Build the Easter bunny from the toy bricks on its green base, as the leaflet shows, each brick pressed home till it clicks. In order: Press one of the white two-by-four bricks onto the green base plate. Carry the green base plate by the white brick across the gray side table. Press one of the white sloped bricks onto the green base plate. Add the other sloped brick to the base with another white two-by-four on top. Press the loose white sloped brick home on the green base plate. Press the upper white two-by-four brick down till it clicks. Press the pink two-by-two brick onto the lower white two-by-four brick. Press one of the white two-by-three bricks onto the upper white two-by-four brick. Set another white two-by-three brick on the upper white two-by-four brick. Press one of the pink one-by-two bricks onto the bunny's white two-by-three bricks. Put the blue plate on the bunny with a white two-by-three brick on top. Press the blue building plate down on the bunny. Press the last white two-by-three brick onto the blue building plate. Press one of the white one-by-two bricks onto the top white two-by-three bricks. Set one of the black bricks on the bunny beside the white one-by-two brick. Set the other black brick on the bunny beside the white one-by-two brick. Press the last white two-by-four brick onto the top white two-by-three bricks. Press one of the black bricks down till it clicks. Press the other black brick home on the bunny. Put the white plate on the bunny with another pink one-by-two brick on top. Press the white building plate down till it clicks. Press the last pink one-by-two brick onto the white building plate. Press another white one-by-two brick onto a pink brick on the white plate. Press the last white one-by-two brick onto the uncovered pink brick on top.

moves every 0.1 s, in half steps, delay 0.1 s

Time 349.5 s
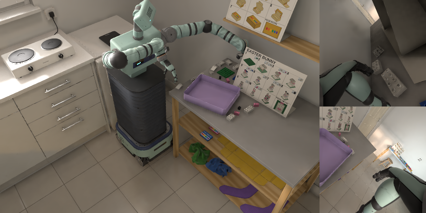C543 R504753588500600500564500423081t513490603i518589604m503590605e437695553 L652804666500600500411500545077t513505604i518416606m503416605e572742718

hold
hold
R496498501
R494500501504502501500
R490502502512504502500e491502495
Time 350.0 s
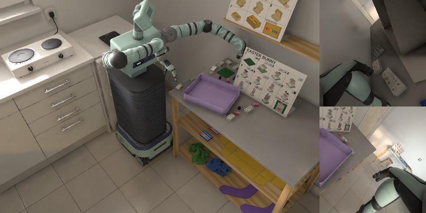C543 R504753588500600501564501423081t513490603i518589604m503590605e437695553 L651804666500600500411500545077t513505604i518416606m503416605e572741718

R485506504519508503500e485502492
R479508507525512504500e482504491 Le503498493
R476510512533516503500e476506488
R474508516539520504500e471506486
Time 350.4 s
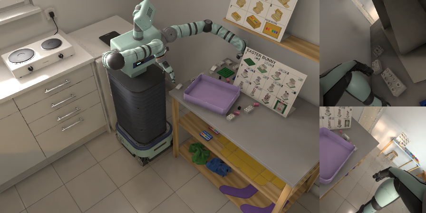C543 R501755590498598517558515420081t513490603i518589604m503590605e434696552 L652804666500600500411500545077t513505604i518416606m503416605e572741717

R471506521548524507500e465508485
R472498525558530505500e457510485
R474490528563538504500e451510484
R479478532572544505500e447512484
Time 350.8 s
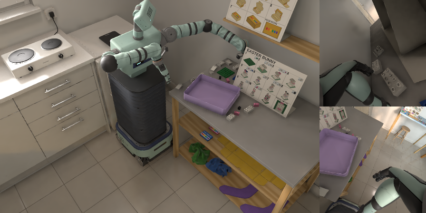C543 R495756597504584554540548422081t513490603i518589604m503590605e425697549 L651804666500600500411500545077t513505604i518416606m503416605e572740717

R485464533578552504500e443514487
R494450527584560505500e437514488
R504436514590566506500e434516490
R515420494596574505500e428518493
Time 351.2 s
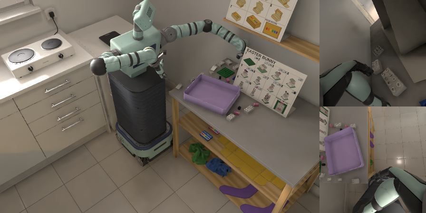C543 R495746604534540585511588454081t513490603i518589604m503590605e412699546 L651804666500600500411500545077t513505604i518416606m503416605e572741717

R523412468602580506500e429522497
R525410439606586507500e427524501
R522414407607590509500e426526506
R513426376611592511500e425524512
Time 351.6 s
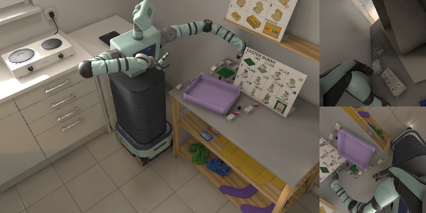C543 R502725594582483554501596529081t513490603i518589604m503590605e396703547 L651804666500600500411500545077t513505604i518416606m503416605e572740717

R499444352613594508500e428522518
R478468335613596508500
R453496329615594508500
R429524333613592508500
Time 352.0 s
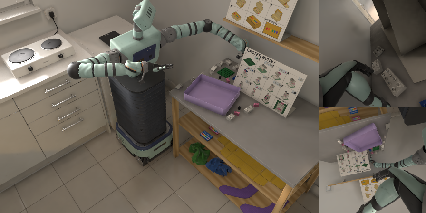C543 R500716557591479465540544580081t513490603i518589604m503590605e379708551 L651804666500600500411500545077t513505604i518416606m503416605e572741717

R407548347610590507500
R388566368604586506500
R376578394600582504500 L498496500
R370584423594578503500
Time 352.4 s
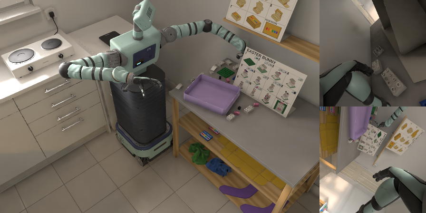C543 R476730524549534420587487548081t513490603i518589604m503590605e364713560 L651804666500600500411500545077t513505604i518416606m503416605e572741717

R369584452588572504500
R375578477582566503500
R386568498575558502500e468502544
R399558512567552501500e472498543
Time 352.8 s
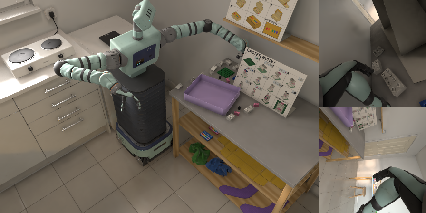C543 R447750516511582443596476484081t513490603i518589604m503590605e353717571 L651804666500600500411500545077t513505604i518416606m503416605e572741717

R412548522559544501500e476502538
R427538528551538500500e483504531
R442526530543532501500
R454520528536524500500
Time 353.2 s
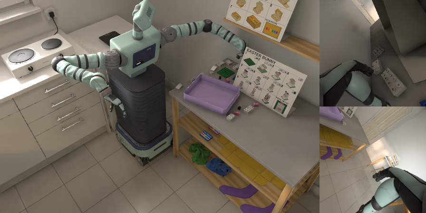C543 R429761523500598481584489447081t513490603i518589604m503590605e347718581 L651804666500600500411500545077t513505604i518416606m503416605e572741717

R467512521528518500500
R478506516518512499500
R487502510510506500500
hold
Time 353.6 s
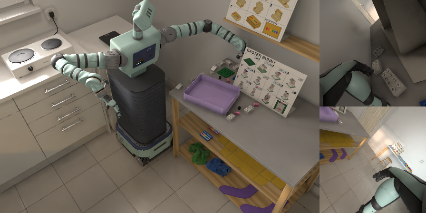C543 R423764528500600499577499436081t513490603i518589604m503590605e345717585 L651804666500600500411500545077t513505604i518416606m503416605e572741717

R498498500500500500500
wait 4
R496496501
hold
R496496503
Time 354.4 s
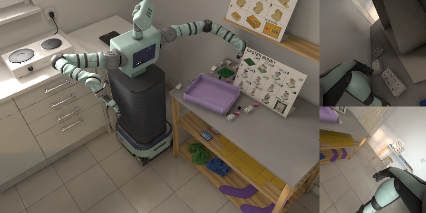C543 R423764528500600500576500435081t513490603i518589604m503590605e345717586 L651804666500600500411500545077t513505604i518416606m503416605e572741717

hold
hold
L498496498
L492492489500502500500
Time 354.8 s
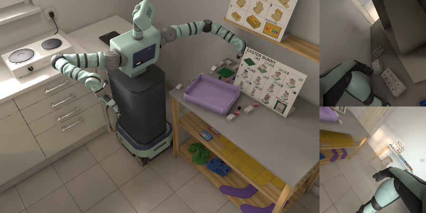C543 R422764529500600500576500435081t513490603i518589604m503590605e344717586 L651804665500600500411500545077t513505604i518416606m503416605e572741717

L486488478500504500500
L483490468500506500500
L481498467500506500500
L486508478
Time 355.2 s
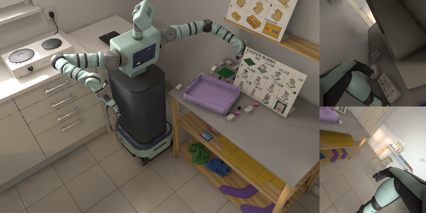C543 R422764529500600500576500435081t513490603i518589604m503590605e344717586 L649803660500600500412500548077t513505604i518416606m503416605e573740716

L493510491
L496506499
hold
hold
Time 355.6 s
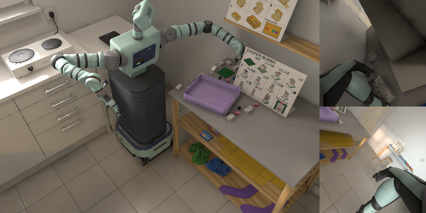C543 R422764529500600500576500435081t513490603i518589604m503590605e344717586 L647805658500600500413500549077t513505604i518416606m503416605e573741716

hold
L498504500
L500512500
L500520502
L498528502
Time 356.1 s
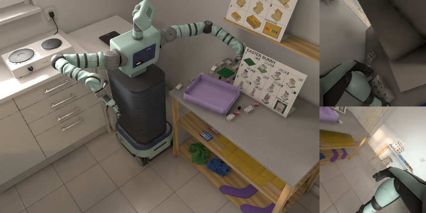C543 R422764529500600500576500435081t513490603i518589604m503590605e344717586 L647807658500600500413500549077t513505604i518416606m503416605e573743715

L498524500
L500514500
hold
hold
